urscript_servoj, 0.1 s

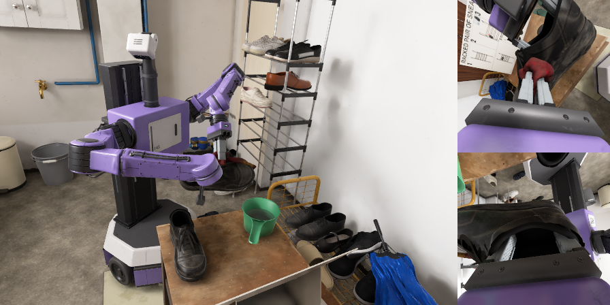R joints 112 49 68 88 19 -118 -61, 430 -158 774, -57 59 -57, -70 -72 -4, 77. L joints 139 21 67 106 101 52 -45, 463 -77 823, 40 -45 -80, -81 25 -54, 10. Torso joints 418. Base. Camera 951 -834 1277, -46 77 -43, 84 54 6
servoj([1.9555, 0.8616, 1.1878, 1.5279, 0.3268, -2.0533, -1.0698]) # right
rq_move(46) # right
servoj([2.4178, 0.3584, 1.1679, 1.8560, 1.7575, 0.9153, -0.7920]) # left
rq_move(227) # left
set_torso([0.418])
set_base([0.000, 0.000, 0.0000])

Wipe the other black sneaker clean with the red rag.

servoj([1.9518, 0.8646, 1.1950, 1.5260, 0.3255, -2.0443, -1.0890]) # right
rq_move(0) # right
servoj([2.4861, 0.2197, 1.2206, 1.9105, 1.7431, 0.8695, -0.5565]) # left
rq_move(238) # left
set_base([0.000, 0.000, -0.0001])
